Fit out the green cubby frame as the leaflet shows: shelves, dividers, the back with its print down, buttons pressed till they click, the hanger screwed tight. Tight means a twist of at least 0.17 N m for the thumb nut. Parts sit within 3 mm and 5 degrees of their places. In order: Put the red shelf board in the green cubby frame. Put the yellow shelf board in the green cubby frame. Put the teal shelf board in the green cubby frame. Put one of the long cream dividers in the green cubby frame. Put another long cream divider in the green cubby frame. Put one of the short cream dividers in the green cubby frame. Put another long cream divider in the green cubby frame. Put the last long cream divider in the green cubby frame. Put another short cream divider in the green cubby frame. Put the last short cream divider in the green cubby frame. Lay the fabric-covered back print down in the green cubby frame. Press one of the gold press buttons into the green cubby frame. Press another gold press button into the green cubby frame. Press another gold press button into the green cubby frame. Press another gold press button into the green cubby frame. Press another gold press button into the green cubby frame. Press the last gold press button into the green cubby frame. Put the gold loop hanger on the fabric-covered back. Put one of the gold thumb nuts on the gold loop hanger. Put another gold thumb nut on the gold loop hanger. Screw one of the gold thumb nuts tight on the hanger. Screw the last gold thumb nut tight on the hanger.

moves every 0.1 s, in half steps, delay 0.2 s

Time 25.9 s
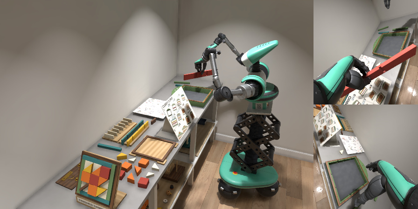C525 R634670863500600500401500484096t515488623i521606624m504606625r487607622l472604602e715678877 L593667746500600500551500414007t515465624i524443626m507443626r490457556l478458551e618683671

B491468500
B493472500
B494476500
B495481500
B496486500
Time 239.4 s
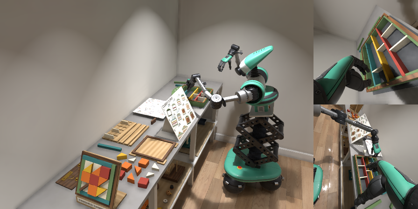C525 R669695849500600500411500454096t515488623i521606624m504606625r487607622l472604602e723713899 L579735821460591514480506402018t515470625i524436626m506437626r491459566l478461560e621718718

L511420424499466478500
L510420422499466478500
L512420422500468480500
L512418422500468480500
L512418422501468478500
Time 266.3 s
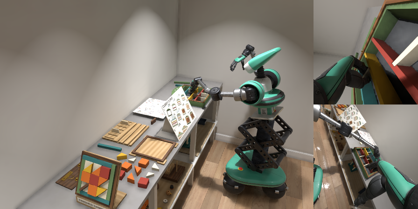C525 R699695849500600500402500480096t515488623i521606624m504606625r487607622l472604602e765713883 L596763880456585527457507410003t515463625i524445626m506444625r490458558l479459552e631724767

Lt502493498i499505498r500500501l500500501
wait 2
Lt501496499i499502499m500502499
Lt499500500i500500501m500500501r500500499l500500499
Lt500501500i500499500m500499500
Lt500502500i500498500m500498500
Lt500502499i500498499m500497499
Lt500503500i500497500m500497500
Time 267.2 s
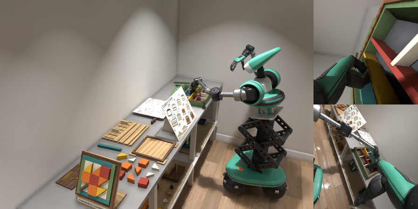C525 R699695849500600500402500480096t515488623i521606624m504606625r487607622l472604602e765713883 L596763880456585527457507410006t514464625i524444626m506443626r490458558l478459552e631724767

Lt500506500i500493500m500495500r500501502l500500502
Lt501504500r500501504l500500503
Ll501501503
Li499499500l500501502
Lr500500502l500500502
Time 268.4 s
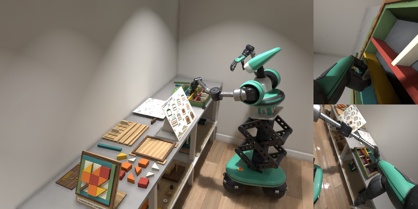C525 R699695849500600500402500480096t515488623i521606624m504606625r487607622l472604602e765713883 L596763880456585528457507410018t515470624i523436626m506437625r490459565l478460559e631724767

L498454491
L497436479e478474477
L495426457499494496500e466472458
L491428434498486489500
L488432418497482484500
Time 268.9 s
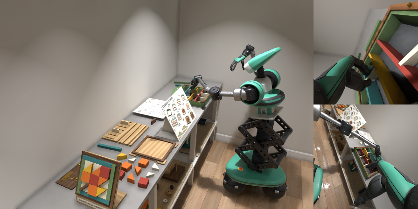C525 R699695849500600500402500480096t515488623i521606624m504606625r487607622l472604602e765713883 L596755879456585528457507410018t515470624i523436626m506437625r490460566l479461560e629721765

L487434408496480483500
L487434405496482483500
L487434405496482483500
L487436405494482484500
L486436404494482484500e484472432
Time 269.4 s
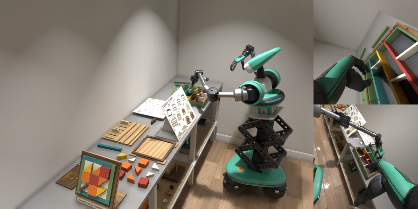C525 R699695849500600500402500480096t515488623i521606624m504606625r487607622l472604602e765713883 L594738858463590520472510405018t515470624i523436626m506437625r490460566l479461560e620717747

L486436404494482484500
L486434404495482485500
L487436405495482485500
L486436404494482484500
L486436404496482483500
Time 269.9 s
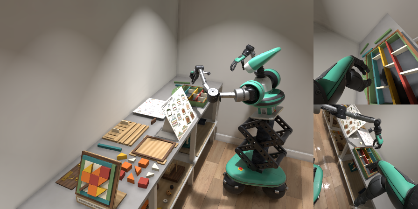C525 R699695849500600500402500480096t515488623i521606624m504606625r487607622l472604602e765713883 L591722834472595512488509401018t515470624i523436626m506437625r490460566l479461560e616711730

L486436404496482483500
L486434404495482485500
L486434404495482485500e506470455
L486434404495482485500e507468457
L486436404494482484500
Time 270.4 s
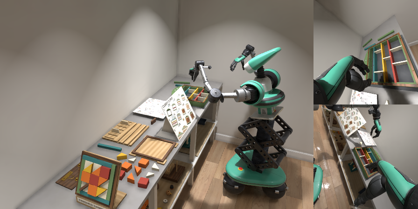C525 R699695849500600500402500480096t515488623i521606624m504606625r487607622l472604602e765713883 L588706810483598506505507400018t515470624i523436626m506437625r490460566l479461560e616705716

L486438407494482484500
L485440412495482485500
L488450425497486487500
L493462446498490491500
L497478469499494496500
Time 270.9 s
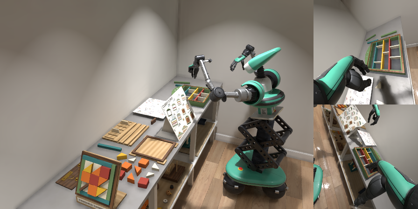C525 R699695849500600500402500480096t515488623i521606624m504606625r487607622l472604602e765713883 L585690786496600501521502402018t515470624i523436626m506437625r490460566l479461560e619699707

L500492487
L500498497
hold
hold
hold
B500505499
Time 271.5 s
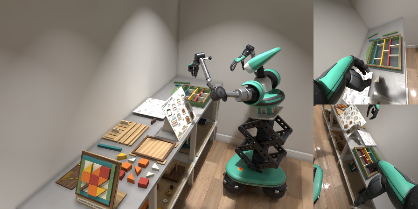C525 R699695849500600500402500480096t515488623i521606624m504606625r487607622l472604602e765713883 L584685778500600500526500404018t515470624i523436626m506437625r490460566l479461560e619697706

B499513497
B499524495
B498533493
B498542491
B498550489
B498556488
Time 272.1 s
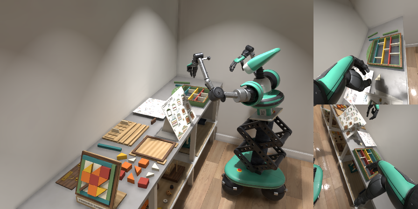C525 R695695843500600500402500481096t515488623i521606624m504606625r487607622l472604602e761713876 L580685774499600500525500403018t515470624i523436626m506437625r490460566l479461560e613697700

B497560487
B497562486
B498564486
B498563487
B497561487
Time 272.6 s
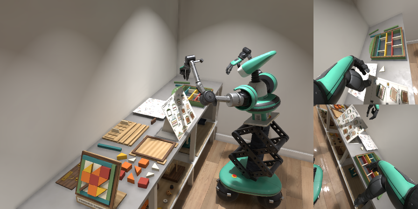C525 R681695822500600500401500486096t515488623i521606624m504606625r487607622l472604602e749713853 L563685758500600500521500402018t515470624i523436626m506437625r490460566l479461560e594697684

B497556488
B498550489
B498542491
B499534492
B499524495
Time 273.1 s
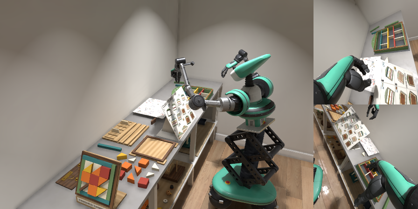C525 R665695801500600500401500490096t515488623i521606624m504606625r487607622l472604602e735713829 L545685742500600500517500401018t515470624i523436626m506437625r490460566l479461560e572697667

B499514497
B499507499
B499508498
B498515497
B496525495
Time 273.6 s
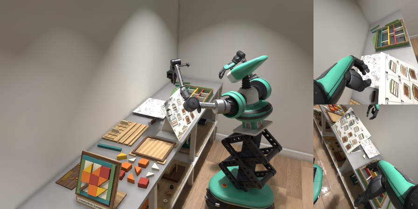C525 R659695794500600500400500492096t515488623i521606624m504606625r487607622l472604602e729713820 L538685737500600500515500401018t515470624i523436626m506437625r490460566l479461560e564697661

B494533494
B493541492
B492547490
B492552488
B491556488
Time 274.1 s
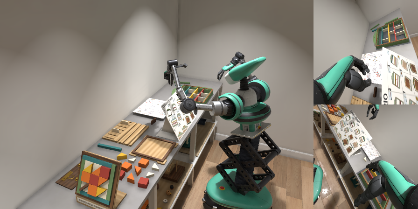C525 R653695784500600500400500493096t515488623i521606624m504606625r487607622l472604602e723713809 L530685729500600500513500401018t515470624i523436626m506437625r490460566l479461560e555697653

B491559488
B490560488
B490560487
B491558488
B492554489
